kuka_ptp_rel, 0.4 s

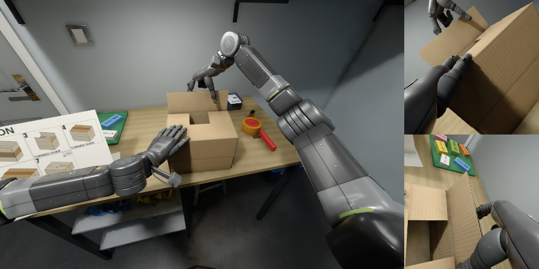R joints 89 25 -53 55 79 -82 -22, 650 -168 261, 0 -1 -100, 68 73 0, 96, tips 15 -12 123, 23 106 124, 6 106 126, -10 40 66, -22 39 60. L joints 80 33 -92 121 15 -58 76, 480 -25 134, 39 -25 -89, -75 47 -46, 29, tips 55 -104 74, 28 -143 96, 4 -154 101, -17 -145 97, -40 -123 85. Torso joints 279. Base. Head -15 38. Camera 101 -21 557, 72 -20 -66, -25 -97 1

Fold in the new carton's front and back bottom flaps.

R: PTP_REL {A1 -2.86, A2 3.99, A3 0.85, A4 10.51, A5 0.25, A6 -1.10, A7 5.69}
L: PTP_REL {A1 0.01, A2 0.00, A3 -0.01, A4 -0.06, A5 0.05, A6 0.06, A7 -0.03}
L: GRIP(26.7)
L: SET_thumb({thumb_x 2.0, thumb_y 0.3, thumb_z -0.1})
L: SET_index({index_x -0.9, index_y 0.9, index_z -0.7})
